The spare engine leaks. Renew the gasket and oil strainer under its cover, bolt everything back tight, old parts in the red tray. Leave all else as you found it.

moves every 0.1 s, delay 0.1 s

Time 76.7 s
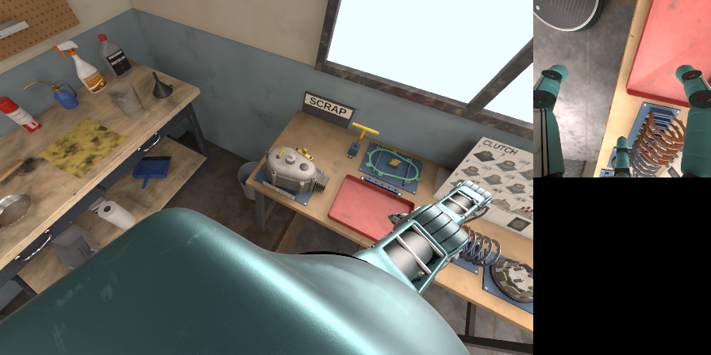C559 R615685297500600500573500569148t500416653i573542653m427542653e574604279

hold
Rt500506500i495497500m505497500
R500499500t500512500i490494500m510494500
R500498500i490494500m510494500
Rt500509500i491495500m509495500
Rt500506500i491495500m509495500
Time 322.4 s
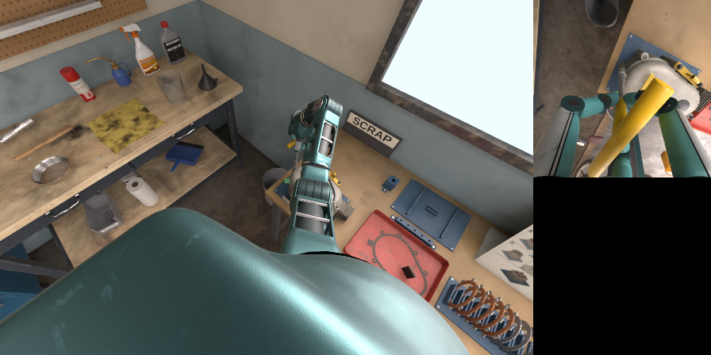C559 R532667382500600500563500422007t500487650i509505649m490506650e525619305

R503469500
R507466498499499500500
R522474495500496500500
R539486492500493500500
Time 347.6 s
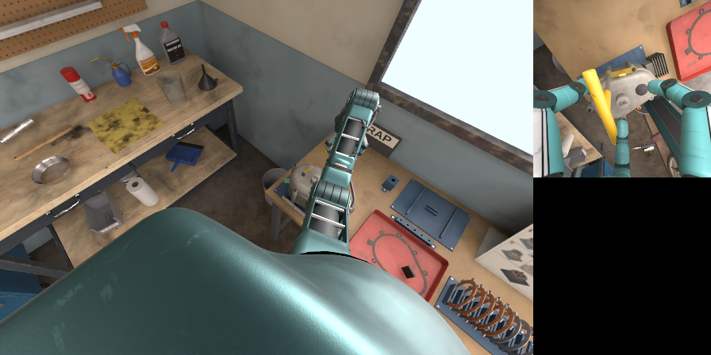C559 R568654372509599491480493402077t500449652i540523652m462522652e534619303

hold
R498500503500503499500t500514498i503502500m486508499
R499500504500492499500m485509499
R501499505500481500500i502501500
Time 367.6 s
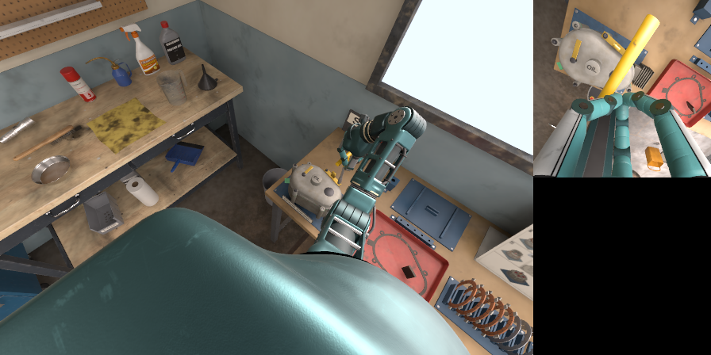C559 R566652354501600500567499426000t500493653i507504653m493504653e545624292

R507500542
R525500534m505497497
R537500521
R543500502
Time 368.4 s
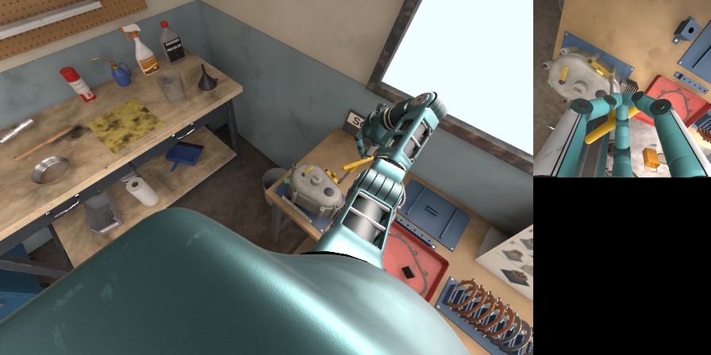C559 R585652362500600500567500426000t500492652i507504653m493504653e555605300

R477500464
R463500478
R457500494
R460501514
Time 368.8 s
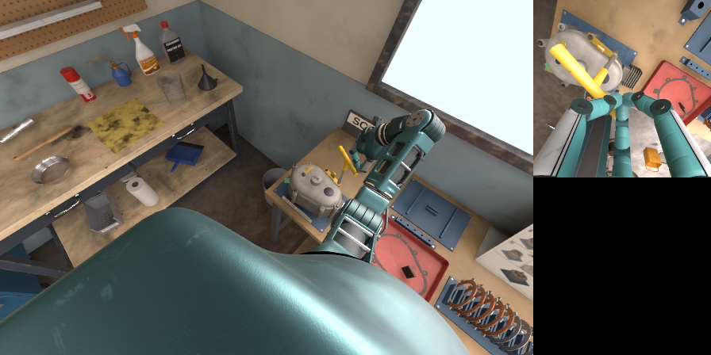C559 R575652350501600500567500426000t500492652i507504653m493504653e549621291

R468501529
R485500540
R502500542
R521500536
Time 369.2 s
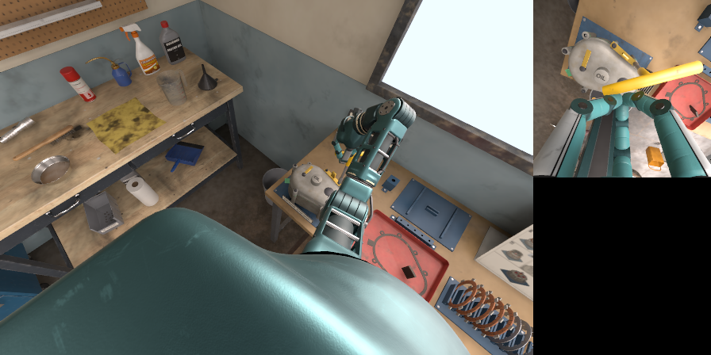C559 R565652362501600499567499426000t500492652i507504653m493504653e544621296

R535500525
R543500506i496498498m505497498
R542500488
R532500472
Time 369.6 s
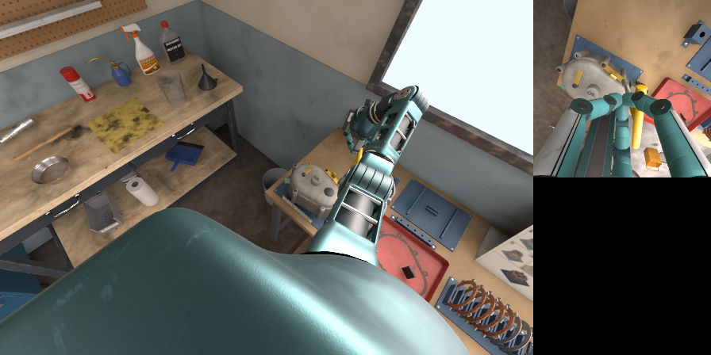C559 R579652369500600499567499426000t500492652i507504653m493504653e551605304

R518499462
R498500458
R481500461
R467501474
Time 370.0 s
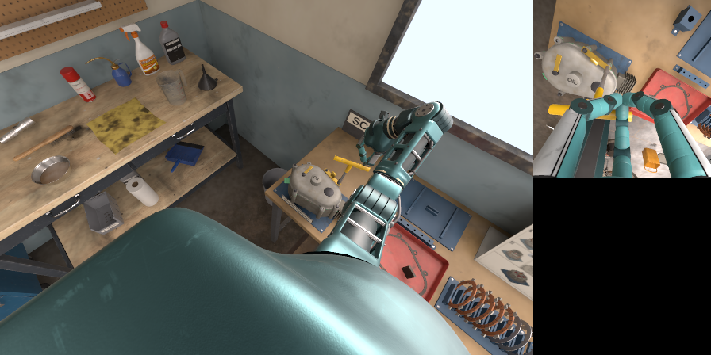C559 R583652354501600500567500426000t500492652i507504653m493504653e554613295

R458501491
R458500511
R465500525
R479500532
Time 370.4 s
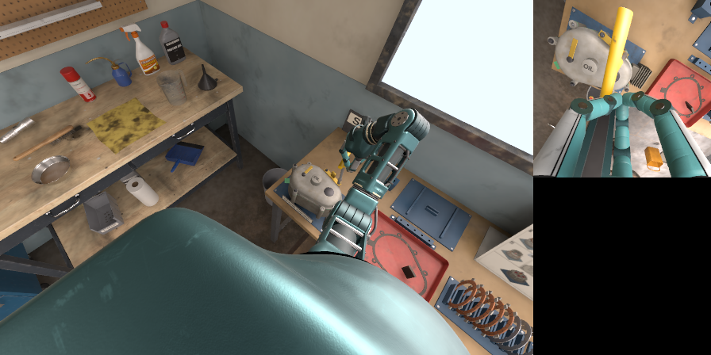C559 R568652353501600500567499426000t500492652i507504653m493504653e545624291

R491501530
R499500519
hold
hold
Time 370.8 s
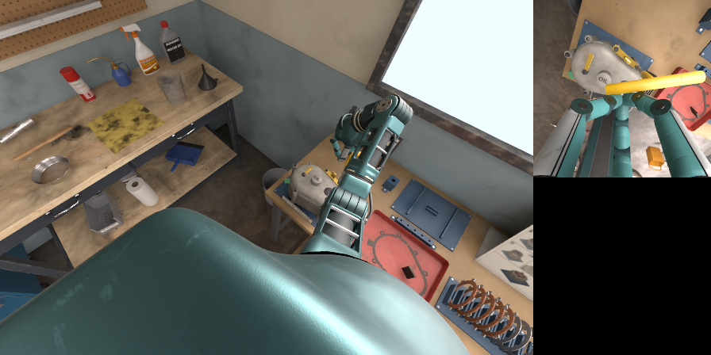C559 R564652362500600499567499426000t500492652i507504653m493504653e543619298

Rt500503498
hold
R500500502
R502500507
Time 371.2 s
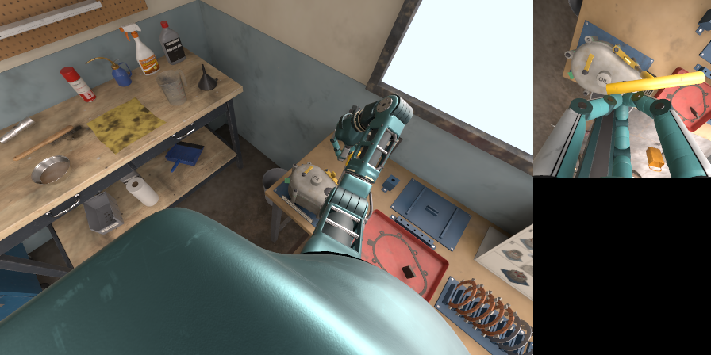C559 R564652363501600499567499426000t500492652i507504653m493504653e543619298

R504499511
R503491507
R501483501500501500500t500508496i490494494m510494493
R506485500500510500500t500496499i500500497m499500497
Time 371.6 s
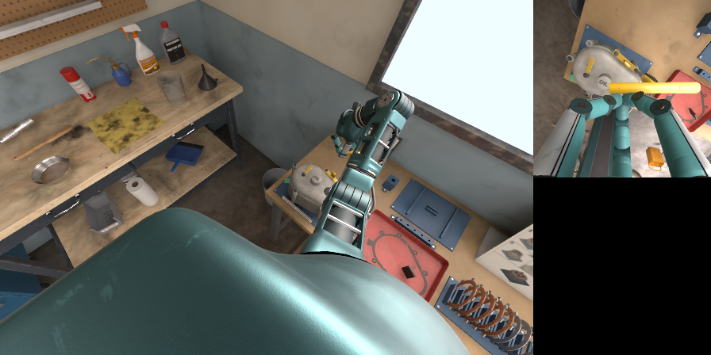C559 R565650365500600499567499426000t500492652i507504652m493504653e544616300

R514491501500520500500t500473502i520511501m478512501
R520495501500525500500t500459501i533519501m464521501
R519496501500523500500i532519501m466520501
R512498500501515500500t500480499m479512500
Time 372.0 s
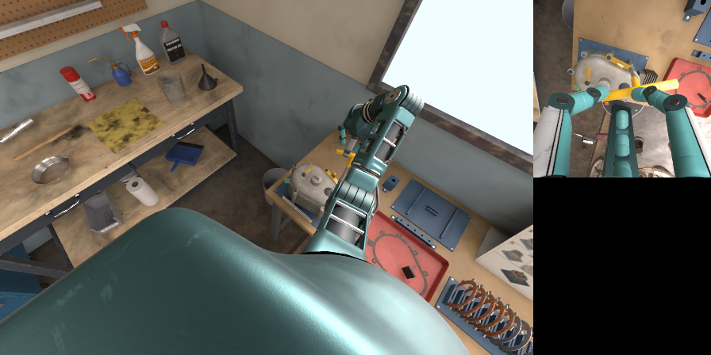C559 R571646365500600499545499411050t500463654i527515653m471517654e546616300

Rt500494499m492505499
R500500500
hold
R500500501500501500500t500501500m500500499
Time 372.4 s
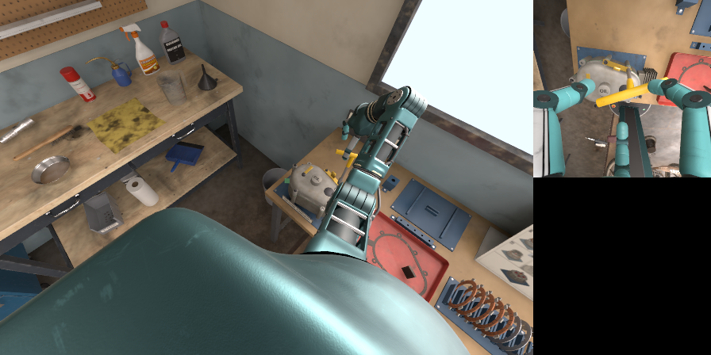C559 R573646365500600500537500407080t500451652i541524652m458524653e546616299

R503502506499509500500
R506505511499515499500m501500500
R504511509500512499500
R501517504t500501500m501499500
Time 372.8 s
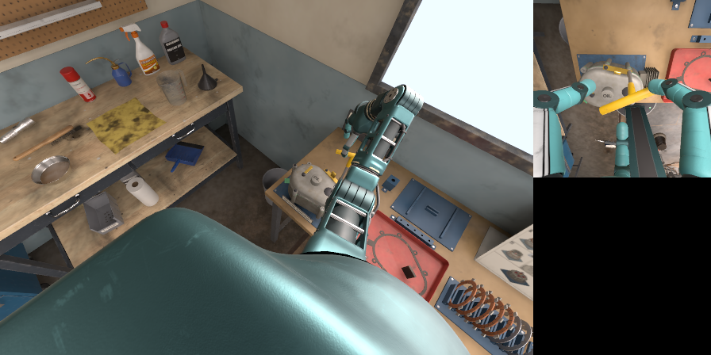C559 R574647368500600499524499403079t500452652i541524652m458524652e545615300

R499520500
R500517499500502500500
R500511494500510500500
R501504490500518500500
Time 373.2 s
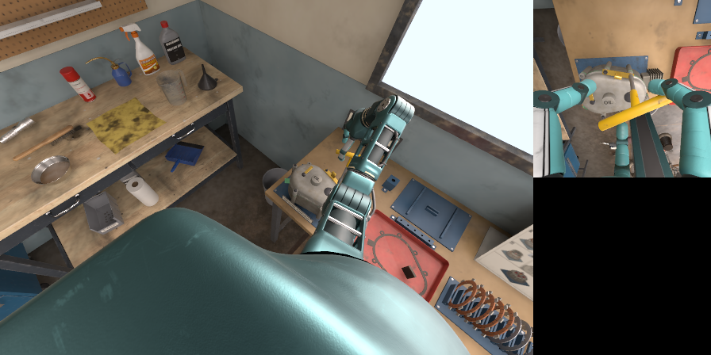C559 R574655368500600499519499402078t500453652i541524652m459524652e544617299

R502500492500523500500
R503499497500524500500
R504500500500524500500
R505500500500522499500
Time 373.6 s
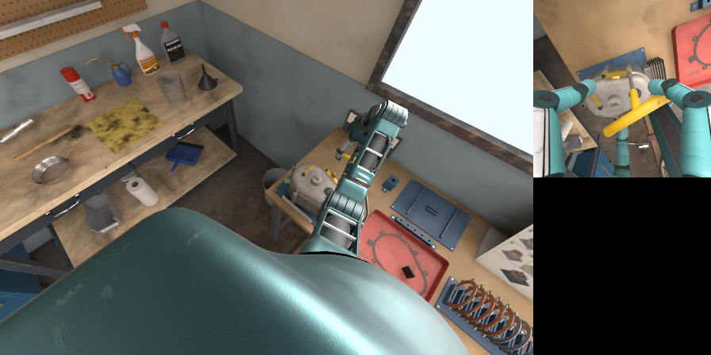C559 R575655366500600499487499401078t500453652i541524652m458524652e542622296

R503500500500514499500
Ri500500501m502499500
hold
Rm503498500
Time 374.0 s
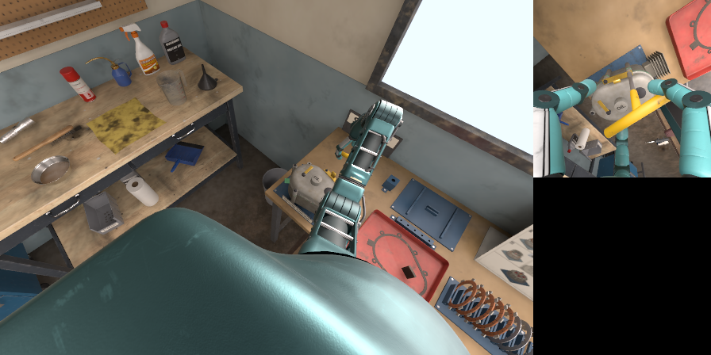C559 R576655366500600499471499404079t500453652i541523653m457525652e540622297

hold
R500500500
R500501500m504498500
hold
hold
Rm504498500
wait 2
R497501500500488501500t500498500i503502499m501499499
R495499501500476501500
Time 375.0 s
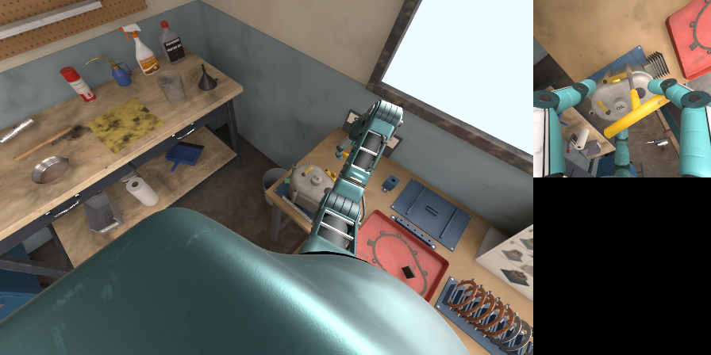C559 R576655366500600499473499404078t500453652i541524653m459524653e540622297

R496493501501476500500t500498500i503502499
R497487500501483500500i501501500m498501500
R498481499500491500500m497502500
R499479499500495500500t500502500i497499500m500500501
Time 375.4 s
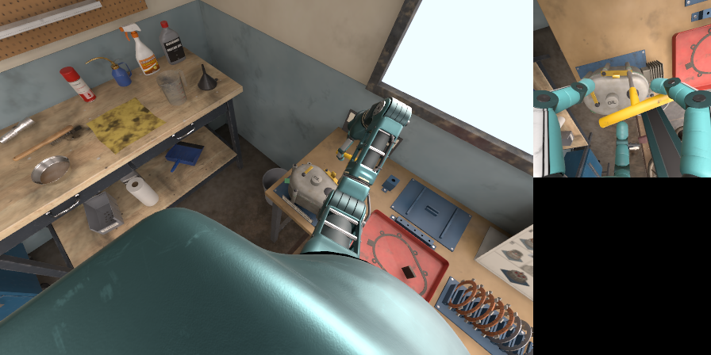C559 R574652366500600500503500400081t500451652i544525652m459523652e542621297

R500485495502487499500t500503500i496497500m505497500
R500494489505475498500t500510499i487493499m514492498
R500499484506468497500t500502500i497498500m503498500
R501498484507467496500t500499500i501501500m496502500
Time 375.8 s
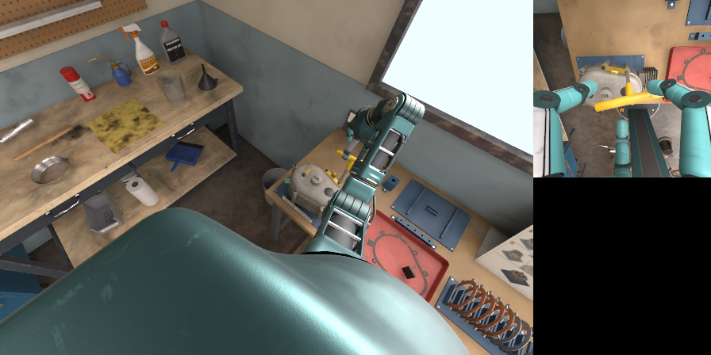C559 R574647363503600504528504404067t500457652i537521652m466520651e544620296

R500497484506468496500
R500497485506468497500t500497500
R500498486506467497500
R500501487506469497500
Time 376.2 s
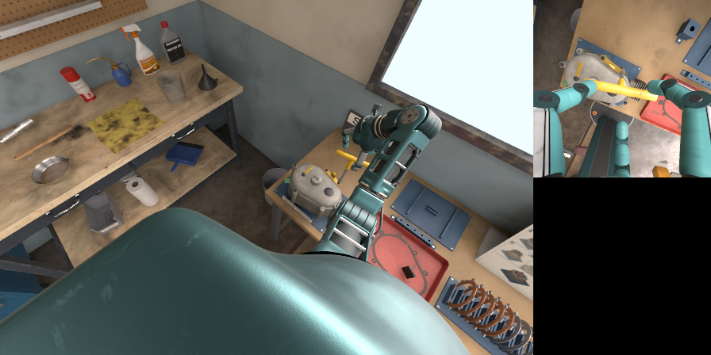C559 R574645357504599516569509428076t500453652i540523652m460523652e547623291

R500514491503481498500
R501527496501493500500
R500528500
R499521501500502500500
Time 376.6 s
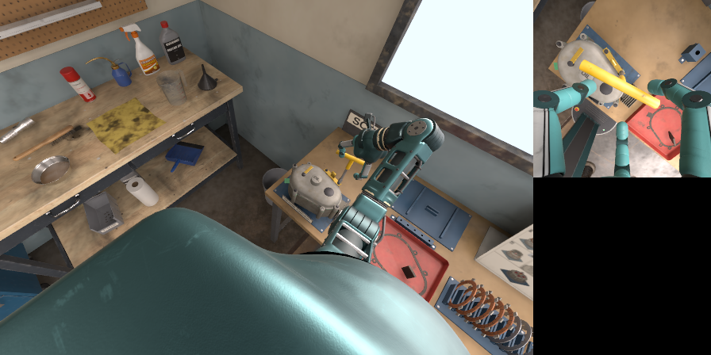C559 R574652354502598521584510446077t500453652i540523652m460523652e548625288

R497511501500512500500
R495504501500523500500
R493500501500529500500
R493499502500530500500
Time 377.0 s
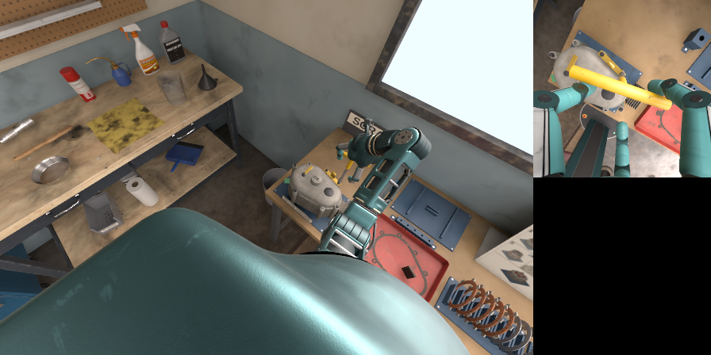C559 R573657354506598520570510430077t500453652i541523652m460523652e544629285

R494499503500530499500
R495500504500530499500
R495500505500531500500i498499500
R495499505500531500500
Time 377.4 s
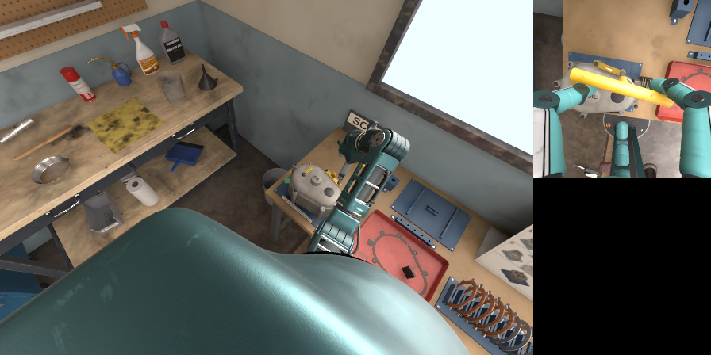C559 R571657355514598515535510407078t500454652i543525652m460523652e537634283

R496499505500531500500t500497501i497498501
R497500506500531499500i496498500
R498500506500531499500t500496501i495497500
R498500506500529500500t500495501i494496500
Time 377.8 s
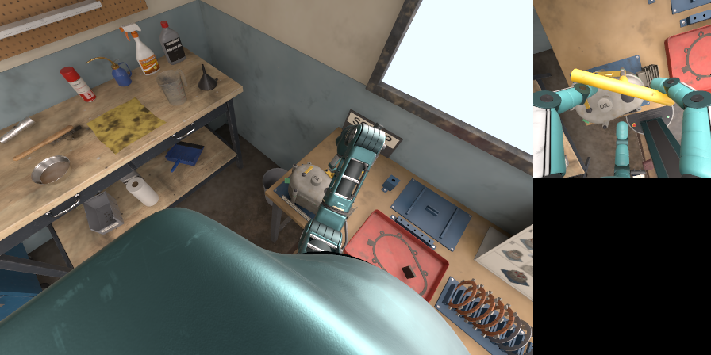C559 R569657358519598508493509401078t500455652i544525653m460523652e531635284

R499500504500519500500i493496499
R501500501500509500500
Rt500494500i492495498
Rt500493500i491495498
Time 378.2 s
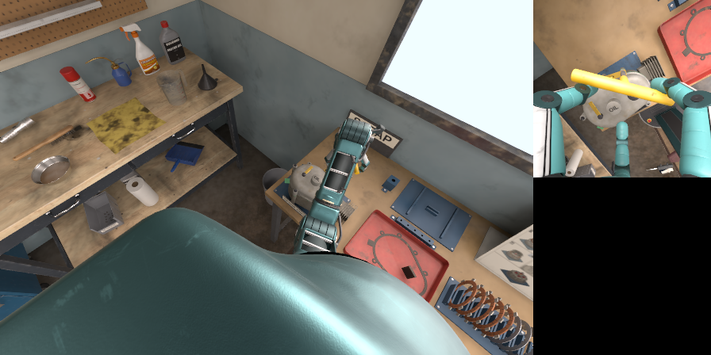C559 R569657359520598504473510404078t500455653i544525653m460523652e529634287

R501500499500500499500t500491500i493496499m498501501
R501500497500489500500t500490500
R502498495500478500500t500490500m498501500
R503493495500478500500
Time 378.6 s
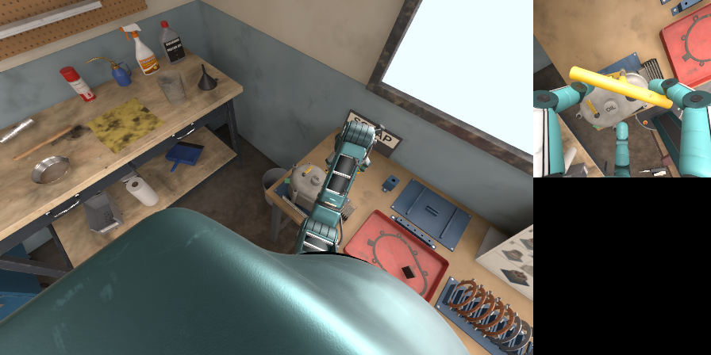C559 R569657358519598507485510402081t500448653i540523652m458524653e529635286

R502487496500484500500t500499500i501500500
R501482498500492500500t500504500i504502500
R501479500499495500500t500502500i503502500m502499500
R504480504497485500500t500505500
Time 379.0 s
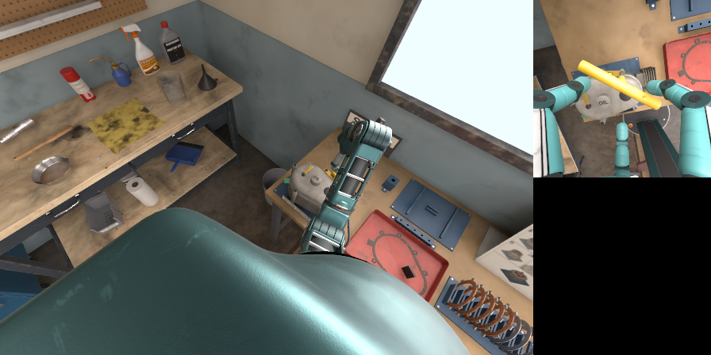C559 R569651357518598511505510401082t500446653i540523652m457525652e532634286

R509485507495472500500t500505500
R513492508494465500500
R514499507493463499500i497498500m504498500
R513502507493463499500t500507499i490494499m511494498
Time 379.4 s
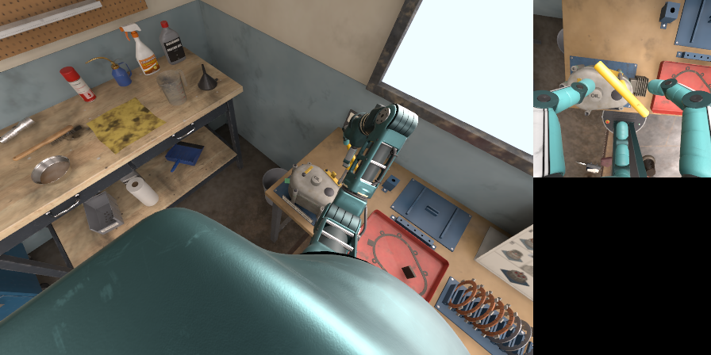C559 R573646359515598510543503410078t500451653i540523652m459524652e540627291

R511502508494464499500t500501500i501500500m499500500
R511500509494464499500
R511501508494466499500
R507508505496478500500t500499500
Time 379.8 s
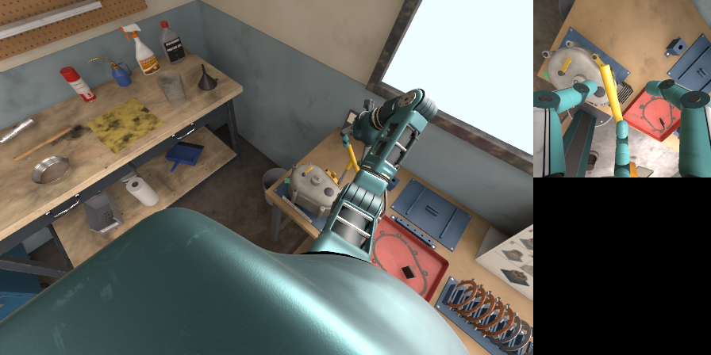C559 R578646362512599507583494444074t500453652i539522652m461523652e549615298

R503517501499491500500
R500520499
R500518499500502500500
R500511498500513500500
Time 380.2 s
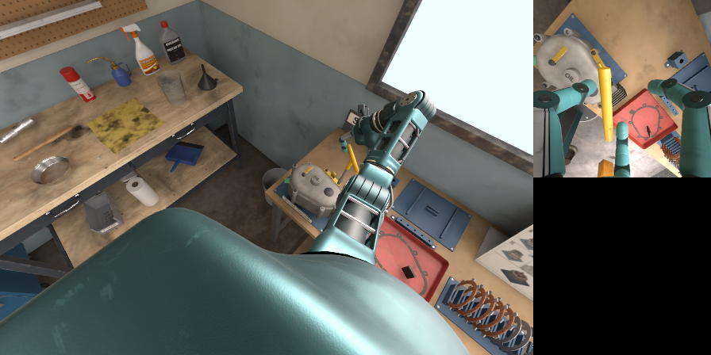C559 R579653363511599507589493456077t500453652i541523652m459524652e551610300

R502504497500525500500
R502500495500531500500
R502500494500531500500
R500500494500532500500
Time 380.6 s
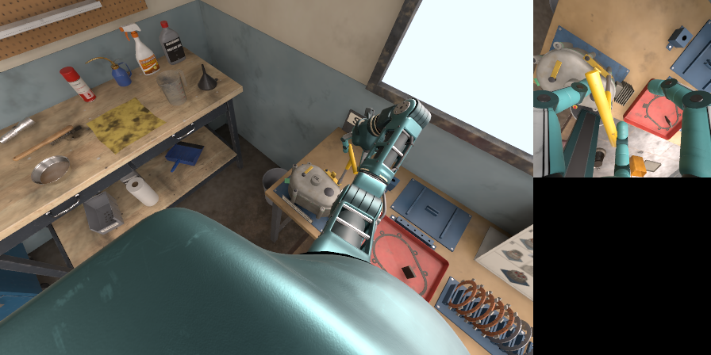C559 R580654361512599502570493429078t500450653i541523652m461523652e549616297

R499500495500533500500t500502500i498499500m501499500
R498501496500534499500t500508499i492495499m507496499
R498501497500534499500t500515498i485491497m514492497
R497501497501534499500t500521497i480488495m519489495
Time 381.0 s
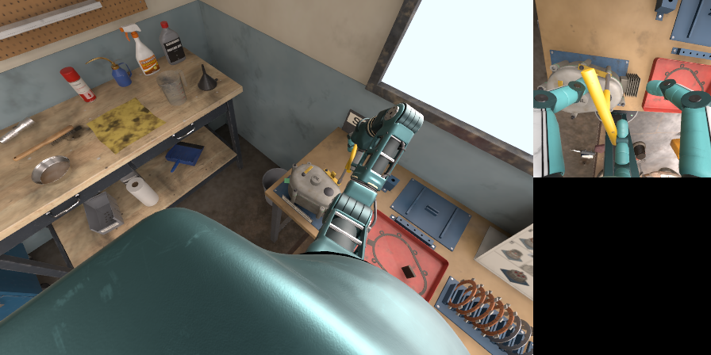C559 R580654359512599496533493406074t500447653i537521652m464521652e545621295

R497501497501535499500t500518497i488493497m513492496
R498502498501535499500t500512499i500500501m503498500
R498502499501534499500t500509499i508505503m494504503
R498502500501524498500t500507499i511506503m491505503
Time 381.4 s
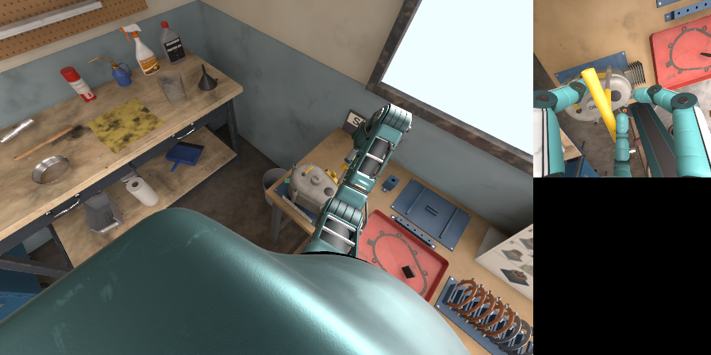C559 R579654356508599491491492401054t500449653i524514649m477513648e541624294

Rt500506499i509505502m489506503
Rt500506499i507504501m488507503
Rt500506500i505503501m487508504
R501502503501506498500t500505500i504503501m486508504
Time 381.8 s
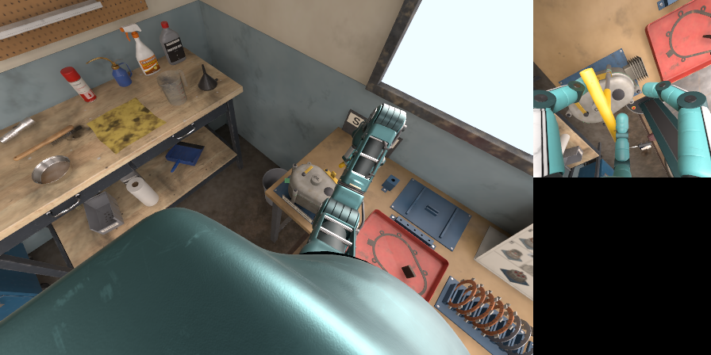C559 R578654356508599491480492402063t500447652i535520652m477513649e540625294

R500502502501512498500
R499502501500517498500i503501500
R499502502500515498500t500505500m485508504
hold
